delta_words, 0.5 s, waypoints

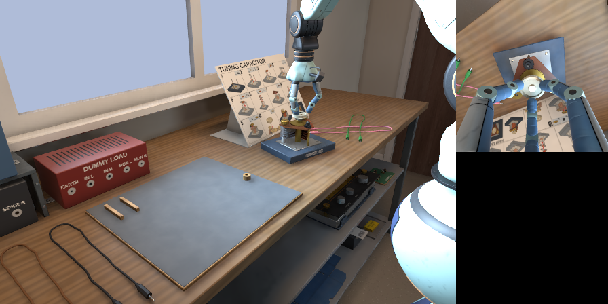R 225 288 983, 0 100 0, -98 0 18, 32, tips 0 -25 147, 20 12 147, -21 12 147. Base. Camera 1234, -1 40 91, 100 3 0

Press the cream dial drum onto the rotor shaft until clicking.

R right 23 up 65 near 22 tipaway 0 open 49t500477499i522513499m478513499 B500500500
